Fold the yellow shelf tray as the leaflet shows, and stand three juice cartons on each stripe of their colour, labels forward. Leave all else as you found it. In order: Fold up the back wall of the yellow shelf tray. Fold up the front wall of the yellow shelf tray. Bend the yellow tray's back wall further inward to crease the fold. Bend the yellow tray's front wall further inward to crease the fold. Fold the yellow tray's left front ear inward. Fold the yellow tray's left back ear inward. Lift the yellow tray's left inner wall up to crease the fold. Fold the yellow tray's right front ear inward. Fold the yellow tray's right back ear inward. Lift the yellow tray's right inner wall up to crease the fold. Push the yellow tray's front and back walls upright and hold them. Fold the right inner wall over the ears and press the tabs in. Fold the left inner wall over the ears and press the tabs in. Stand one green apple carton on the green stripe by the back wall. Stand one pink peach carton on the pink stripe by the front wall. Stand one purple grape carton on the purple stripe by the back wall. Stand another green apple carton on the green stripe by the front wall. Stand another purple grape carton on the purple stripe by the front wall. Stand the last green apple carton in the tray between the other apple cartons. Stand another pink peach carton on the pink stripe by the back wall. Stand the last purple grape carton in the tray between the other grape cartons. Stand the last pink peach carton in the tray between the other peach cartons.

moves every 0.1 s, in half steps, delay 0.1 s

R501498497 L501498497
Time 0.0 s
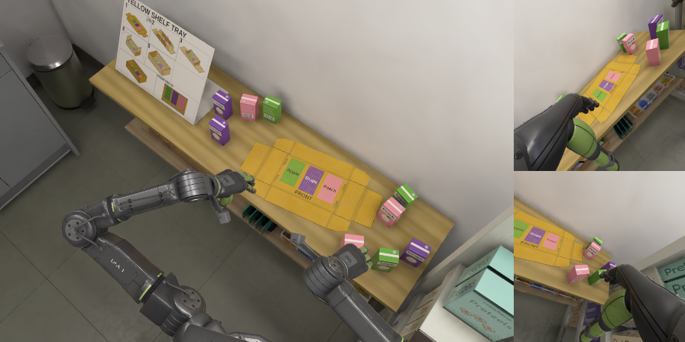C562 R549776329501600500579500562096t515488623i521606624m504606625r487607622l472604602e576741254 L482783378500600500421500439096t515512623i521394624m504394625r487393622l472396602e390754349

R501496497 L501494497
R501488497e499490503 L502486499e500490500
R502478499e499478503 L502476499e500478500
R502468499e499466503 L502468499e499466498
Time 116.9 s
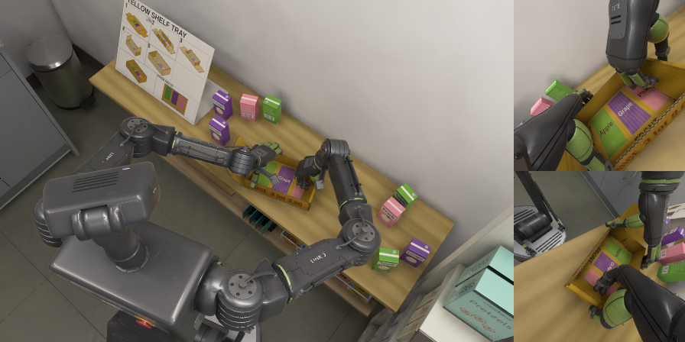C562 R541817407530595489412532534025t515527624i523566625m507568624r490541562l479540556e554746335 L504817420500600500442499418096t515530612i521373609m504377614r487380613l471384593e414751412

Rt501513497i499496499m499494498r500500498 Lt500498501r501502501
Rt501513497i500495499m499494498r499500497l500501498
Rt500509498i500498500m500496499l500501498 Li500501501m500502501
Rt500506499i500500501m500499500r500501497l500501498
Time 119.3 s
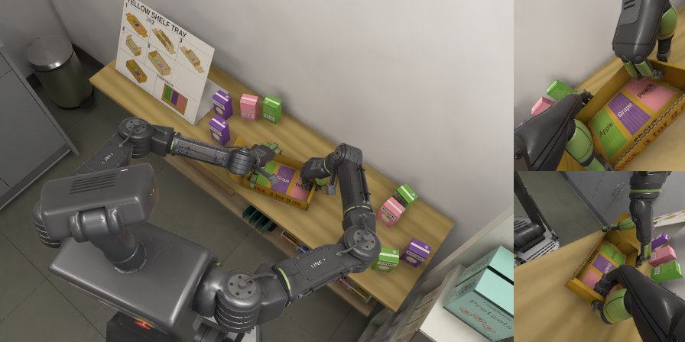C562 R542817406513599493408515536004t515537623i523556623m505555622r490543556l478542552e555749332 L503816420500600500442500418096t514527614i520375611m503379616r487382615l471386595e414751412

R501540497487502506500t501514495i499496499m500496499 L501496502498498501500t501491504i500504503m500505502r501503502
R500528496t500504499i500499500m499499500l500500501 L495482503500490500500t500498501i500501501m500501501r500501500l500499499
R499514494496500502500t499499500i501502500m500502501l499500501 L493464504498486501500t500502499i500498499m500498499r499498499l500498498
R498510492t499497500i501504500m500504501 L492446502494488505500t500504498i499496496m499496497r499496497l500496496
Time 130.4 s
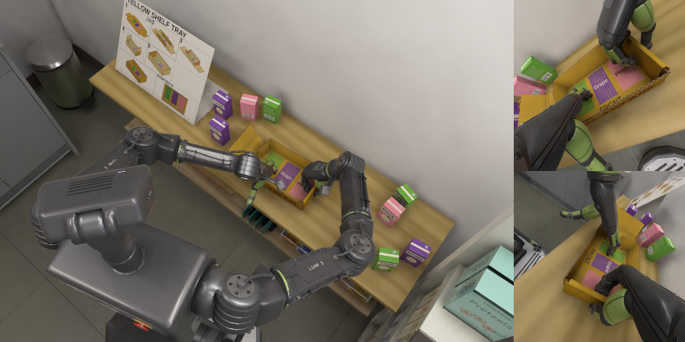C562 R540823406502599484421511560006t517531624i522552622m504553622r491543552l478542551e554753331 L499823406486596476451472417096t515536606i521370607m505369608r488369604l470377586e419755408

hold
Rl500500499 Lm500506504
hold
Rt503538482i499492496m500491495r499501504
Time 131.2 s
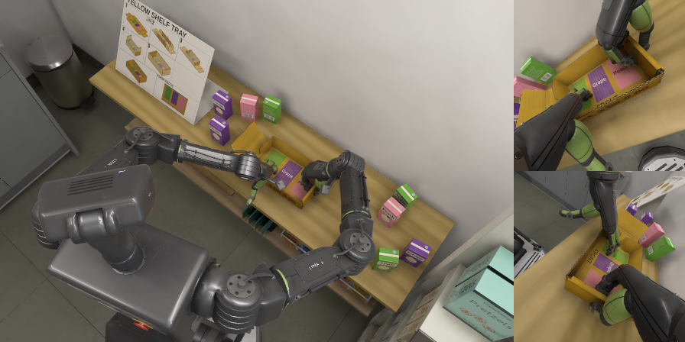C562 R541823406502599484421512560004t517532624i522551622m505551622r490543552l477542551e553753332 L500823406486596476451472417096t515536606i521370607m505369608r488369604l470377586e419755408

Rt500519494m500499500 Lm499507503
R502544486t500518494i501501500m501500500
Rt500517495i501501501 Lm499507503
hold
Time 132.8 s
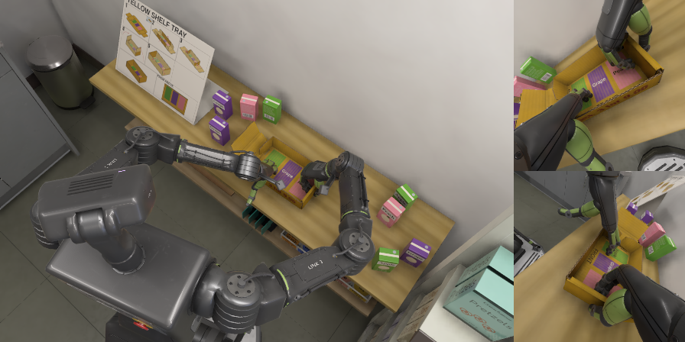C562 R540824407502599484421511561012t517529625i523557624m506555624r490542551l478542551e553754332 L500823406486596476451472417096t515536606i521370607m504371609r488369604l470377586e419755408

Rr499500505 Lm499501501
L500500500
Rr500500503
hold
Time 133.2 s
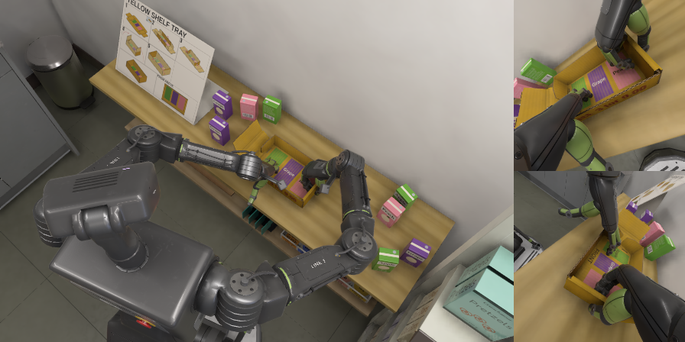C562 R541824408503599484421512560013t517529625i523558624m506556624r490543554l478542551e553754332 L501823406487596477451474417096t515536606i521370607m503369608r488369604l470377586e419755408

Lm501502501
hold
hold
Rt499510497
hold
Rl501499501
hold
Lm501503501
hold
hold
hold
Lm501501501
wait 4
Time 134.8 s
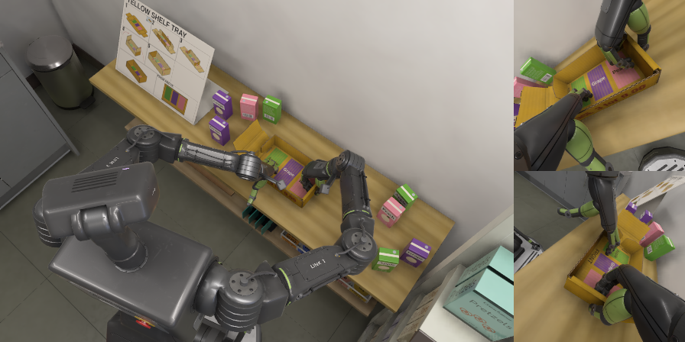C562 R541823407503599484421512561012t517530625i523558624m506556624r490543554l478541552e553754332 L500823406486596477451473417096t515536606i521370607m504370608r488369604l470377586e419755408

Lm500501501
Rr500499503
hold
Lm500501501
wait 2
R497504495t499512497i500499500m500499500 L497468499
R499504494t500516496i500497500m500497499 L497434499
Rt500519494i499495499m500495498r500500503 L497412499m500499500
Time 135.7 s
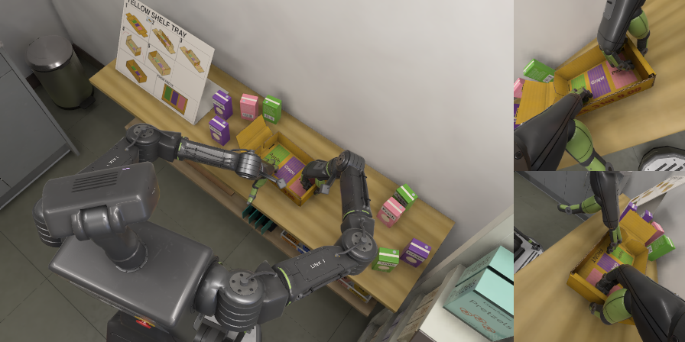C562 R541824407503599484421512561008t516533624i523557624m506556624r490543554l478541552e553754332 L500818406486596477451473417096t515536606i521370607m504371609r488369604l470377585e418754409

Rt501519493i499494498m500494497r500500501l500501499 L497408499500502500500m500499499
Ri499493497 L501422511503518496500e493456517
R497500495t501519493i499492497m500493497 L506444522505536493500
R499500494 L508460530509544491500
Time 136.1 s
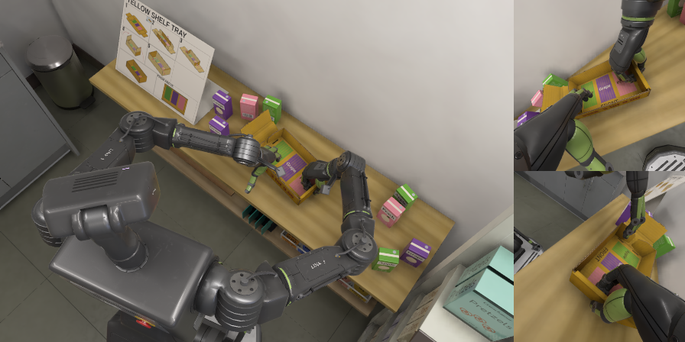C562 R541824407502599484421511561005t517536624i523557624m506555623r490543555l478542551e553754331 L501801408486597480442475422096t515536606i521370607m504370608r488369604l470377585e417745413

R501500488t500519493 L507470532510548488500
R504500480 L508474534512550488500
R507500474 L507476532510548488500
R509500469 L506480526509540491500
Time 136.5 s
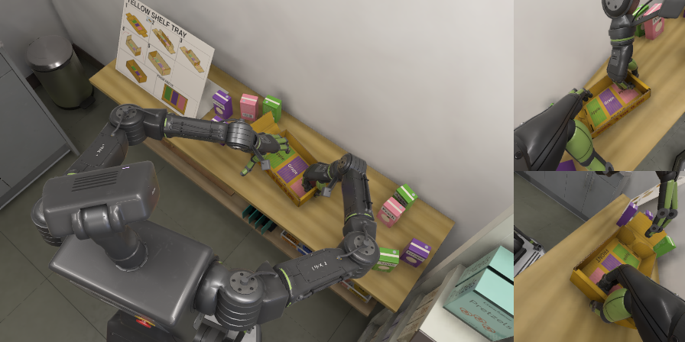C562 R542824404502599484421511561005t517536624i523557624m507554623r490543555l478542551e555754329 L503795415489599492416486447096t515536606i521370607m504370608r488369604l470377585e411742416

R508500467 L503484519507530492500
R507500470 L500492509505516496500
R507500474 L497496504
hold
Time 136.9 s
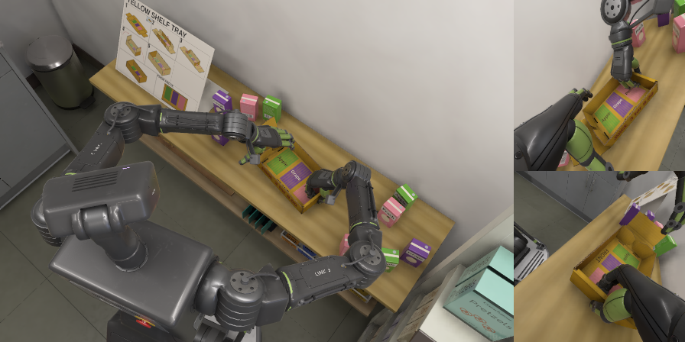C562 R544824399502599484421511561005t517536624i523557624m507554623r490543556l478542551e557753323 L504792419492600498407492463096t515536606i521370607m504370608r488369604l470377585e408741417

R499500494 L497498499
hold
hold
hold
hold
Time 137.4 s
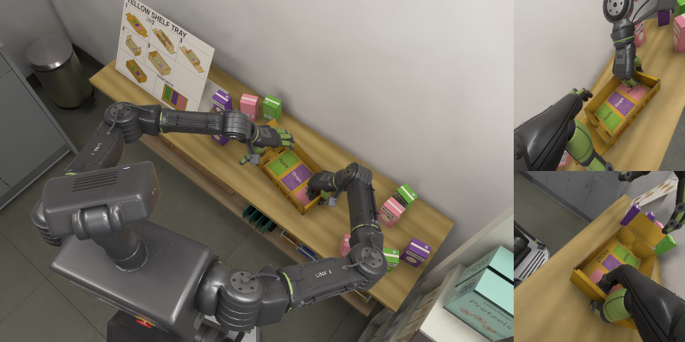C562 R545824398502599484421511561005t517536624i523557624m507554623r490543555l478542551e558753322 L504792419492600498408492463096t515536606i521370607m504370608r488369604l470377585e408741417

hold
L496500497
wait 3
R496500497498494501500
R496500497497488499500
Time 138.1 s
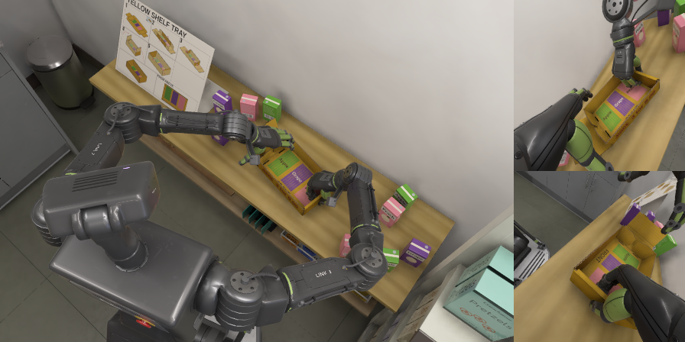C562 R545824398502599484421511561005t517536624i523557624m507554623r490543555l478542551e558753322 L504793419492600498408492463096t515536606i521370607m504370608r488369604l470377585e408741417

R496500497496482497500
R496500497496478497500
R495500498496478497500
R495500498496482497500t498514495i499493498m499496499
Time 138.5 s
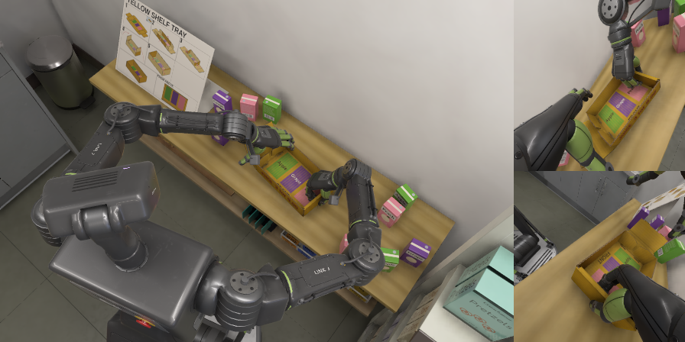C562 R545824397505598482415513551005t518536624i523557624m507554623r490543556l478542551e556753326 L504793419492600498408492463096t515536606i521370607m504370608r488369604l470377585e408741417

R496498497498490496500t499505498i500498499m500499499
R495496498500496496500t500499500i500501500m500501500 L499498498
R488494499501508488500t500497500i500503500m501503500
R481494498504518480500t500495500i500505500m500505500
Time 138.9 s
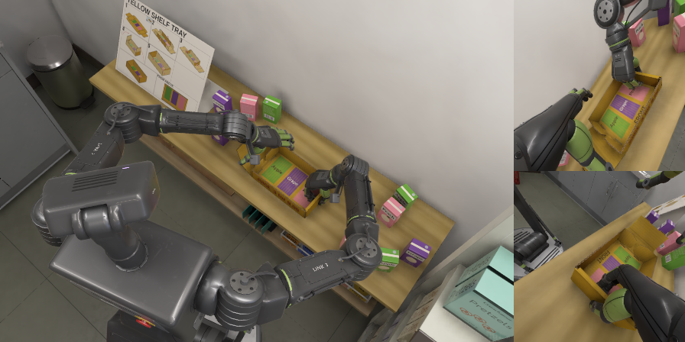C562 R544824397509598482411516543007t518535624i523558624m507554623r490543556l478542551e556753328 L504793419492600498408492463096t515536606i521370607m504370608r488369604l470377585e408741417

R484496499502522481500t498490500i500512501m500514501r500500503l501498502e512484483
R493498499500522487500t498491500i501508501r500499504l500499502
R500500500499516494500t498494500r500498507l501498505
R502504499499508498500t499499500i501503500r500499504l500500504
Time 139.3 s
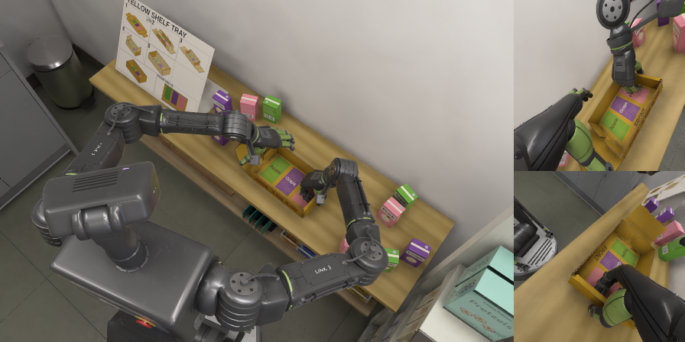C562 R542823397518596481422526556026t517526624i523567625m507566624r490542558l478540553e558750324 L504793419492600498408492463096t515536606i521370607m504370608r488369604l470377585e408741417

R501508497t499500500m500501501r500501503l500499502
R500512496i500504500m499501501r500500503l500500502
R500512496i501505501
Ri501506502m499503502
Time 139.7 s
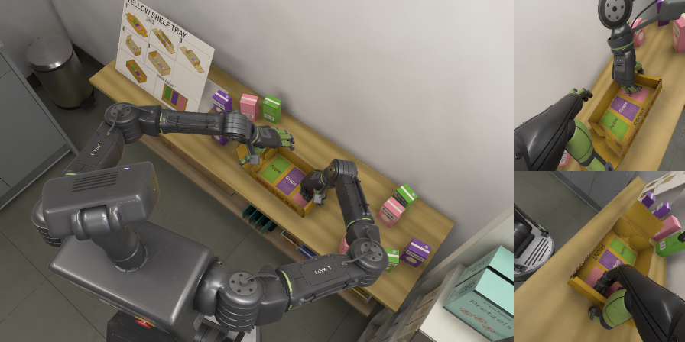C562 R542824398518596480424526559027t515524624i523566624m507567624r490542563l478540557e558750324 L504792419492600498408492463096t515536606i521370607m504370608r488369604l470377585e408741417

Ri501507502r500499501l500500502
Ri501508502m500505503r500499501
R498512496i501509502 L496498500
R493512499i501510502m500506503l501500501 L490498503 B501499498
R484512503497498499500i501511502m500507503 L480498505500498500500e483492506 B502497494
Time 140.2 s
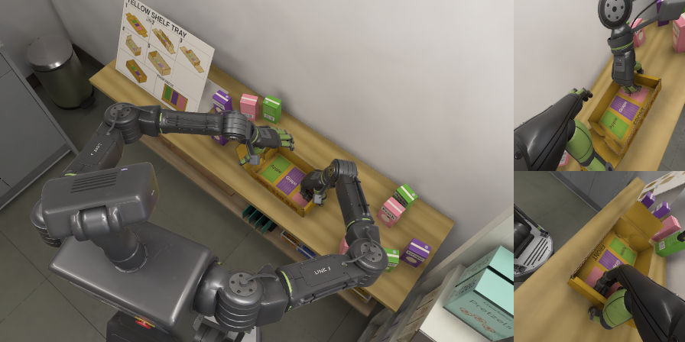C562 R542824398517597481424526560027t515524624i523565624m506566624r490540566l478540559e558750324 L504792419492600498407492463096t515536606i521370607m504370608r488369604l470377585e408741417

R474512510497496499500i501511502 L471498510498496501500 B503495490
R467512514497494499500i501511502m501508503 L463498511498494501500 B504493487
R460512518497492499500 L455498513500492500500 B504492484
R454512520497490499500i501512502m501508503 L449498514500492500500 B505491481
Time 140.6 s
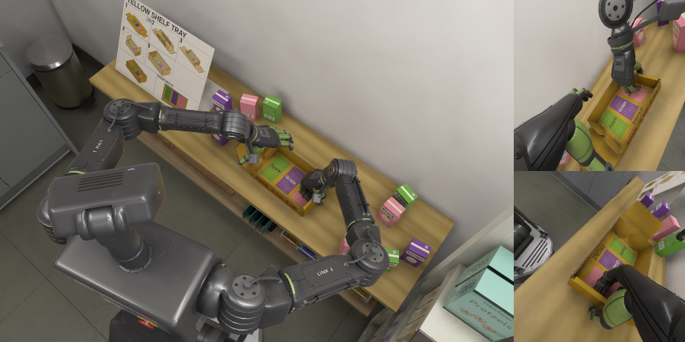C562 R542823398517597480424526560028t515524624i523567625m506567625r490540566l479539560e559751324 L503793419492600498408491463096t515536606i521370607m504370608r488369604l470377585e408740420

R448512521499490498500m501509503 L445498516500492500500 B506490479
R448514521497492499500i501512502 L445498516500492500500 B506489479
R451514522497492499500e479506539 L447500515500492500500 B505490480
R453514518497492499500 L449500514500494500500 B505491482
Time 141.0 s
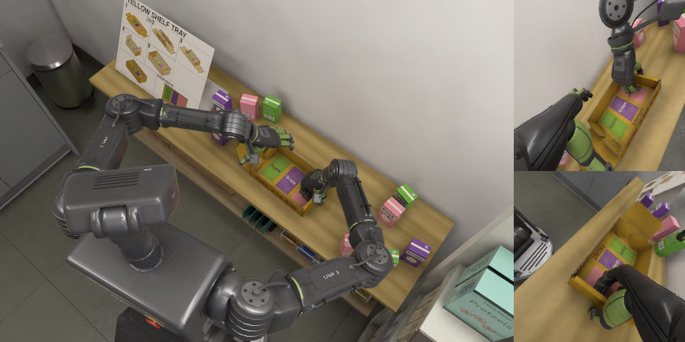C562 R542823398517597481424526560029t515524624i524568625m506568625r490540566l479540560e562753324 L504792419492600498408492463096t515536606i521370607m504370608r488369604l470377585e409741424

R459514516497492499500m501508503 L454498511500494500500 B504492484
R466514512497494499500m501508503 L463498511498494501500 B504493487
R475514508497496499500i501512502 L472498507 B503495490
R483514502m501508503 L484498503500498500500 B502497494
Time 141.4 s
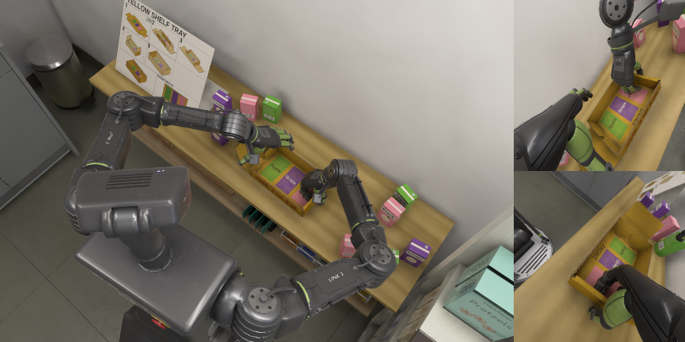C562 R543823398518596481424526560030t515524624i524569625m506569625r490540566l479540560e563753324 L504792419492600497408492463096t515536606i521370607m504370608r488369604l470377585e409741426

R494516496497498499500r499500500
R496516493i502511502
hold
Rm500508502r500499499
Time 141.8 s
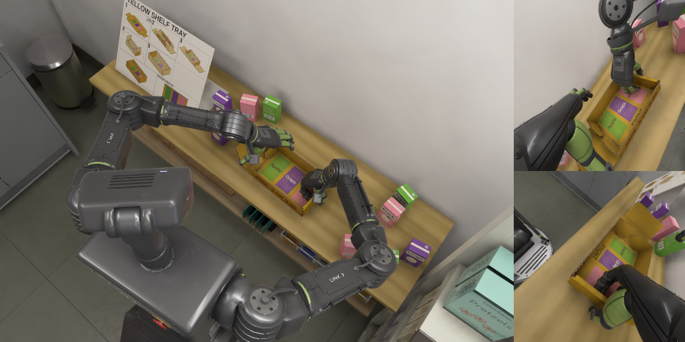C562 R543823398518597481424526560031t515524624i523570626m507570626r490540566l479540560e564753324 L504792419492600498408492463096t515536606i521370607m504370608r488369604l470377585e409741427

L500500500
Ri502511501
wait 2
R499498498500500500500m500507502
Ri502511501r501500499 Lt500497503i501504504m500502502r500504502
Lt502491509i502512511m501508508r499528510l500510510
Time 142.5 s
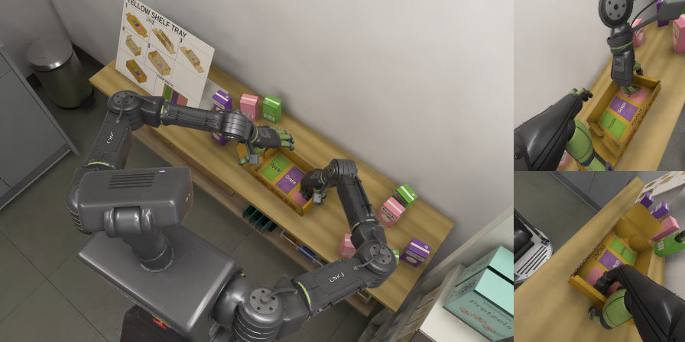C562 R542823398518597481424526560033t515524624i524573626m507572626r490540566l479540560e564753324 L504793419492600498408492463096t515536606i521370607m504370608r488369604l470377585e409741427

Ri500503500m500502500 Lt499483513i502518514m502516513r500573498l504549520
Ri500501500m500501500 Lt498481513i502517512m502518513r502581470l508577498
Ri500500499m500500499 Lt500485508i501513507m501516509r503557453l508570464
Ri500498499m500498499 Li501508504l506534455
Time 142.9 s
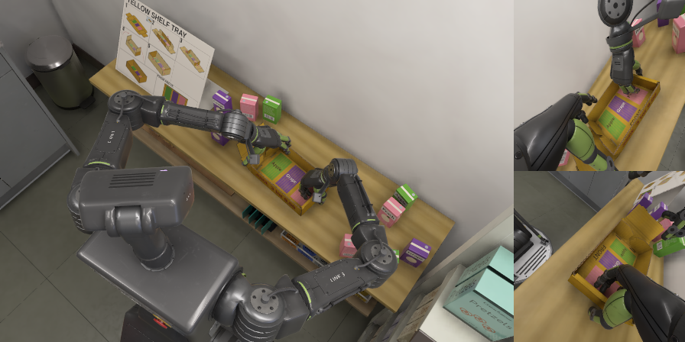C562 R542822399518597481424525560036t515524624i525576627m507574627r491540565l479540560e564753323 L504793419492600498408492463096t514521619i523386621m506384620r488439603l473427606e409741427

Ri499497499r499500501 Lt501497501m500505502
Ri499496500m500497500 Lr500500496
R499500498i499496500m500497500 Lr500500498
Ri500497500m500497500 Ll500500498
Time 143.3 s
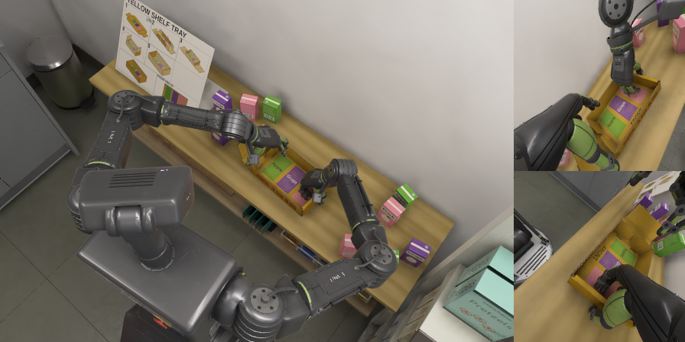C562 R542823398518597481424526560034t515524624i524573625m506572626r490540566l479540560e564753323 L504793419492600498408492463096t515512623i524395625m506394625r490460567l479461561e409741427

Ri500497500
hold
hold
hold
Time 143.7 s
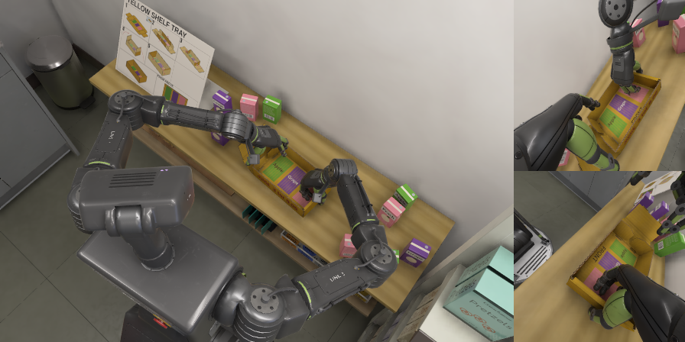C562 R542823398518597481424526560030t515524624i524569626m506569626r490540566l479540560e564753324 L504793419492600498408492463096t515512623i524396625m506394625r490460566l478461559e409741427

Rm500501500
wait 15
R499502498 L495498503t500489502i500506501m500507501
R499504498 L491498509t500482502i500512501m500513501
R499506498i500501500 L485498514501498497500i500510500m500512500
R499508498 L479500521501496497500t500488500m500511499
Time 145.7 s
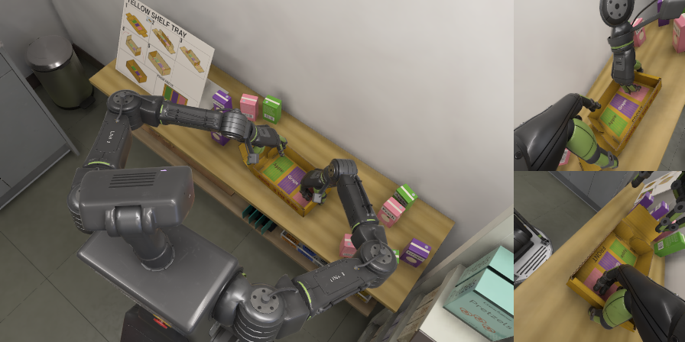C562 R542823398518597481424526560029t515524624i524568625m506569625r490540566l479540560e564753324 L503793420492600498408492463087t515503624i524403627m506400626r490460566l478461559e408740427

L473500531501494497500t500489500i500507499m500511500
Ri500503500 L469500537501494497500t500487500i500510500m500512500
R500506496i500504501m500503501 L465502542501494497500t500488500i500511500m500512500
L463502543501494497500t500491500i500511500m500512500
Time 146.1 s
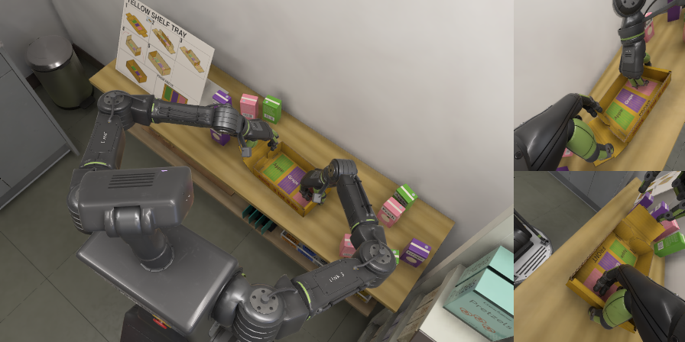C562 R542824399517597481424525560028t515524624i524567625m506568625r490540566l479540560e563753324 L498793427495600498409494459058t515487625i524414626m506415626r490460566l478461559e401741427

L461500543503492496500t500498500i500511500m500505500
Ri500505501m500504501 L463500543503492496500t500498500i500505500m500505500
L464500544503494496500t500499499
Ri500506501 L464502544501494497500t501488498i499504499m500507499r500499498l501500499e464492495
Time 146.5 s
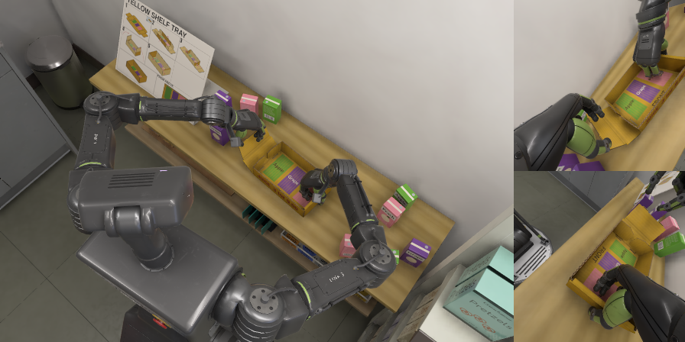C562 R542823399517597481424525560028t515524624i523567625m506568625r490540566l479540560e563753324 L490793437497600499411497454039t515480625i524426626m506425625r490460566l478461559e392741426

L463506543500494496500t500496499i500504499m500502499r500499500l501500500
Rm500504502 L466512539501496497500t500502500i500501500m500499500r500500501
Ri501506502 L469526533502496499500t499506501l500500501
Rm501504502 L476540523
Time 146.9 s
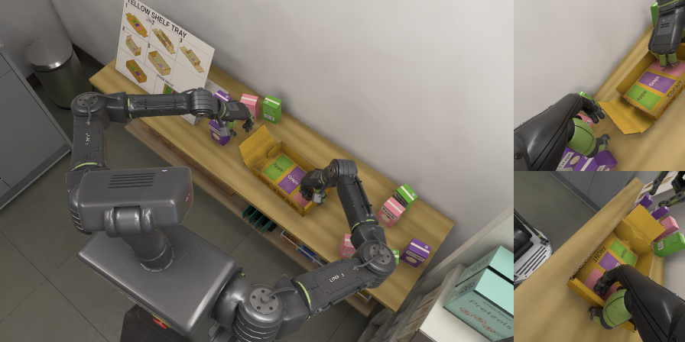C562 R542823399517597481424525560029t515524624i523568625m506569625r490540566l479540560e563754324 L482795447500600500413499451030t515475624i524429625m506429625r490459566l479461559e385740424

Ri501507502 L487560511
Ri501507501 L501568497500504500500
Rm500504501 L520544481500516500500
L532512471502530499500
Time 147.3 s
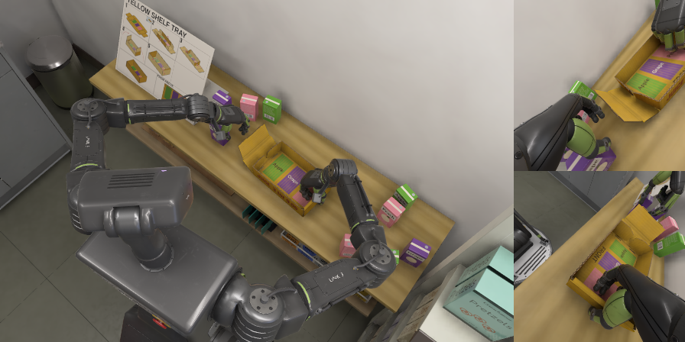C562 R542823399517597481424525560030t515524624i524568626m506569625r490540566l479540560e563753324 L479808450500600500413500451036t515479624i524428625m506428625r490460566l479461560e384745423

Ri501507501 L539484465501542497500
L536470469501550497500
L536472474501556493500
Ri501507501 L533482477499558489500
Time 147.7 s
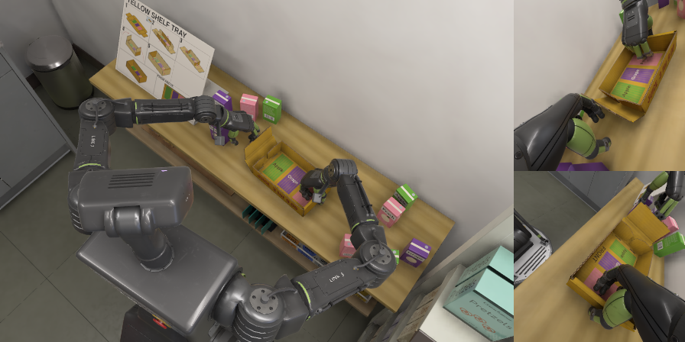C562 R542823399517597481424525560030t515524624i524569625m506570625r490540566l479540560e563753324 L487807443501600500402501479036t515479624i523428625m506428625r490460566l479461560e389745424

L533492477499558485500
L532502478498556479500
L528516480492550470500
L526526481490544465500
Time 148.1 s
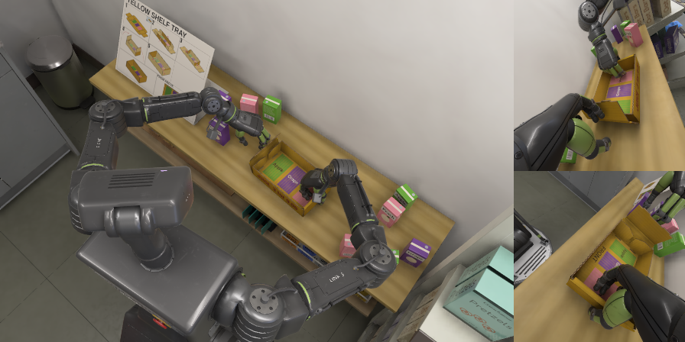C562 R542823399517597481424525560030t515524624i524569625m506570625r490540566l479540560e563753324 L495805438513599496403513522036t515479624i523428625m506428625r490460566l479461560e395749424

L528528480492542475500
Rm500503502 L531524481497542488500i501499500
Ri501508501 L532520478505542506500
L530518479517538521500i501495501e589472504
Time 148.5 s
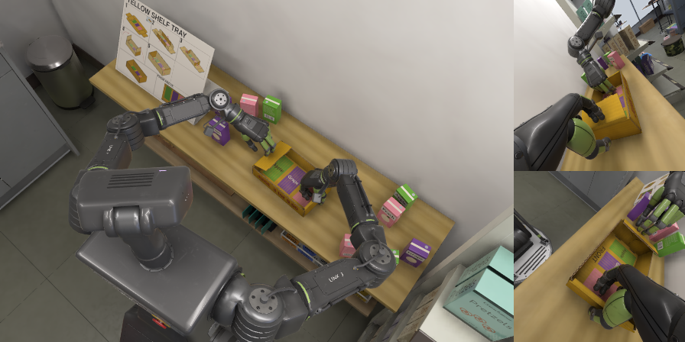C562 R542823399518597481424525560030t515524624i524569625m506570625r490540566l479540560e563753324 L501809435528595483419533549034t515479624i523431624m506428625r490460566l479461560e406759421

L523516484528532535500i501496501
L514514491536524542500t500495500i500504500m501503501
Ri500506501 L507512496538514542500t501489498i499505499m500503500r500500499l500500499
L502514499537506535500t501486497i499507499m500505499r500500497l500500498
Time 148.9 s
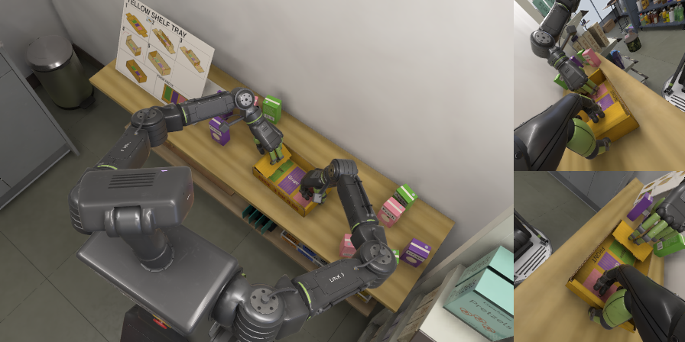C562 R542823399517597482424525560031t515524624i524570625m506569626r490540566l479540560e563753324 L506813432504600497430505571035t515478624i524427626m506429625r490460566l479461560e424752421

Rm500503501 L498514501533502531500t501496499i499501500m500500499l501500497
L498510501526502525500t500497500i500502500m500502500r500500497
L499506498515502513500t500499500r500499498l500499498
Ri501505501 Lt500498500
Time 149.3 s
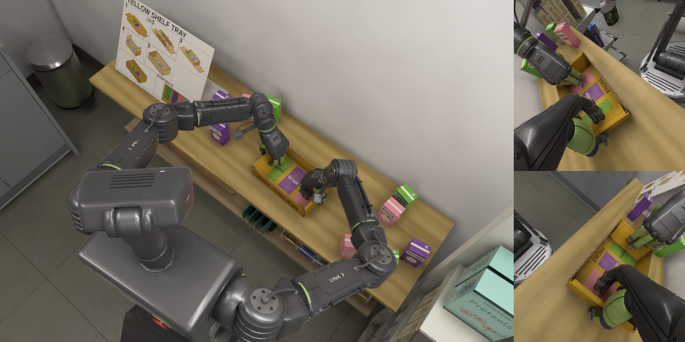C562 R542823399517597482424525560031t515524624i524570626m506570626r490540566l479540560e563753324 L505815433480596521435471570023t516470623i523432625m506431624r490460563l479461557e432746420

Lt500497500i500502500m500502500
Lr500500499
Ri501504500 Li500502500m500503500l501500499
Lt500496499i500503500l501500500
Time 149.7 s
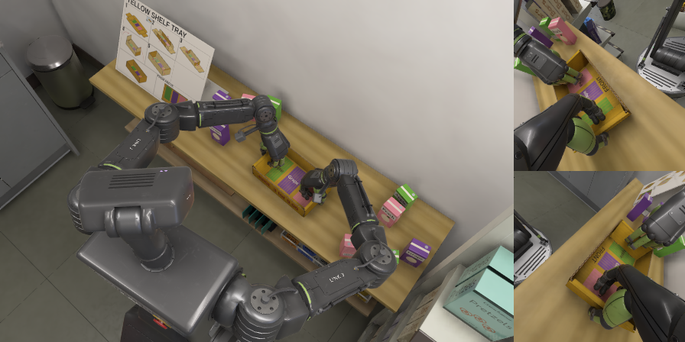C562 R542823399517597482424525560031t515524624i524571626m506570626r490540566l479540560e563753324 L506816433479595523436469570021t515469624i524433625m506433624r490459562l478460556e432746420

Rm500502500 L497500499501498502500m500504500
Ri500503501 L497500499501496502500t500495499m500504499r500500501
L499500498500498500500t501494499i499504499m500505499
Lt501493498i499504499
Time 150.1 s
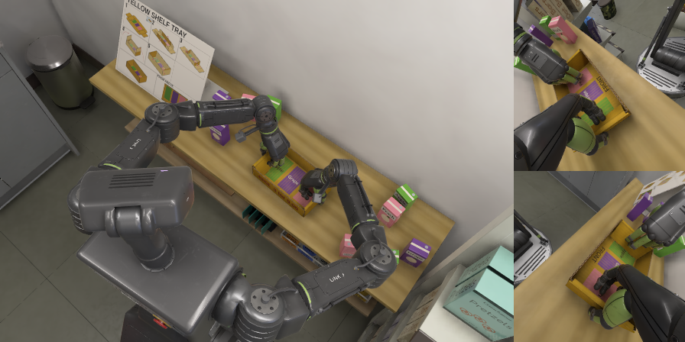C562 R542823399517597482424525560031t515524624i524571625m506570625r490540566l479540560e563753324 L505816433478595523435468569020t515469623i524434625m506434625r490459562l479460556e432746420

Rt500504499i500501500m500499500r500500499l500500499 Lt501491498i499505499m500506498
Rt501510498i500496499m500495499r500500497l500500497 L498498496t501490497r500500499
Rt501515497i499494499m500493498 Lt501489497i500505499m500506498
Rr500500497 Lt501487496i500505498m499506498
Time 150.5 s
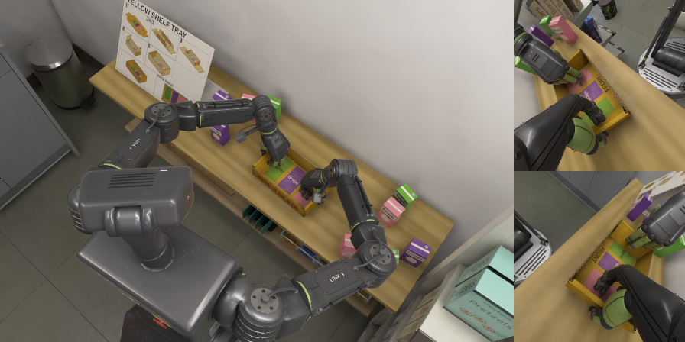C562 R542823399517597482424525560029t515525624i524570625m506569625r490540565l479540559e563753324 L505816432479595523435469569017t515468624i523436625m507435625r490459562l479460556e432746420

Rt501510498r500500497l501501498 Lt502486496i499506498m499506498
Rt500505499m500499500l501501498 Lt502485496m499506498l500500499
Rt500502500i501501501m500501501r500500497l501501498 Lt502483495m500507498r500499499
Rt499500500i501502501m500502501r500501497l500500498 Lt502482494i500505499
